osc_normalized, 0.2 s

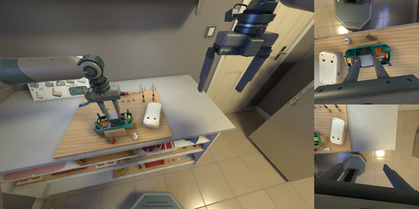R 451 -224 1194, 0 0 -100, 0 -100 0, 128. L 493 226 994, 0 0 -100, -20 98 0, 45. Base. Camera 138 0 1408, 73 0 -69, 0 -100 0

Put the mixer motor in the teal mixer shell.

[0.000, 0.000, 0.000, 0.000, 0.000, 0.000, -1.00, 0.001, 0.003, -0.028, 0.000, 0.000, 0.000, 0.46, 0.000, 0.000, 0.000]
